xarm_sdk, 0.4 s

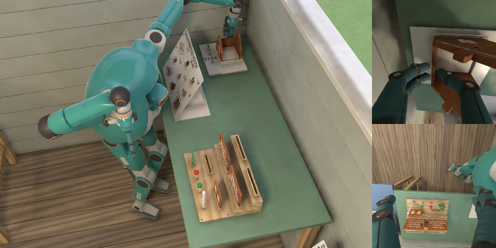R 202 -398 1217, -1 0 -100, -59 81 0, 126, tips 0 -84 140, 12 83 141, -12 83 141. L 322 656 970, -18 -3 -98, 49 -87 -7, 14, tips 0 15 146, 12 -16 147, -12 -16 146. Base. Camera 752 -1208 2422, -23 60 -76, 94 33 -3
right.set_servo_cartesian([202.3, -397.7, 1217.5, -180.0, -0.4, -143.7])
right.set_gripper_position(850)
right.move_thumb(0.0, -84.4, 140.2)
right.move_index(11.5, 82.9, 141.3)
right.move_middle(-11.5, 82.5, 141.4)
left.set_servo_cartesian([322.1, 655.7, 970.3, -176.1, 9.7, 30.4])
left.set_gripper_position(95)
left.move_thumb(0.0, 15.0, 145.6)
left.move_index(11.5, -16.2, 146.6)
left.move_middle(-11.5, -16.3, 146.3)
base.move(0.0, 0.0, 0.0)

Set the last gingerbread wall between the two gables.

right.set_servo_cartesian([202.1, -397.8, 1217.5, -180.0, -0.4, -143.7])
right.move_thumb(0.0, -84.3, 140.3)
right.move_index(11.5, 82.7, 141.2)
right.move_middle(-11.5, 82.6, 141.4)
left.set_servo_cartesian([323.3, 655.3, 1046.0, -176.1, 9.8, 30.4])
left.set_gripper_position(190)
left.move_thumb(0.0, 23.3, 145.5)
left.move_index(11.5, -22.0, 146.5)
left.move_middle(-11.5, -22.1, 146.3)
